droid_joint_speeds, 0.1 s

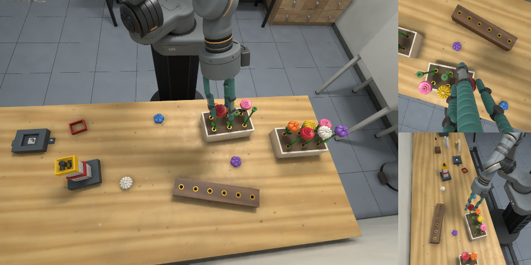R joints 46 -87 4 121 -18 38 -23, 471 120 218, 34 20 -92, 83 -52 19, 49. Torso joints 712. Base. Camera 764 -32 730, -40 12 -91, 10 99 9

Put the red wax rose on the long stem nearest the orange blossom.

[0.02, 0.01, 0.08, 0.05, 0.03, -0.15, 0.03, 0.66, 0.000, 0.000, 0.000, 0.00]
